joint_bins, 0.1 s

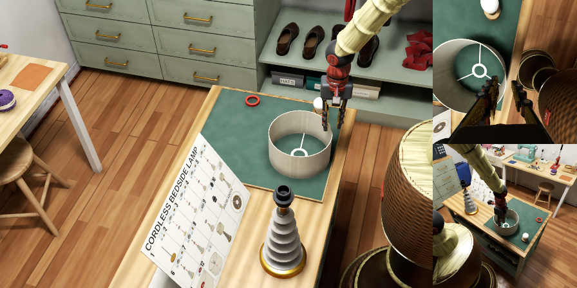R joints 27 -6 46 112 2 28 56, 373 -169 176, 0 2 -100, -100 -9 0, 28. Torso joints 307. Base. Camera 385 994 1383, 21 -63 -75, -97 -21 -9

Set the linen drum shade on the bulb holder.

128 128 128 128 128 128 128 55 128 128 128 128
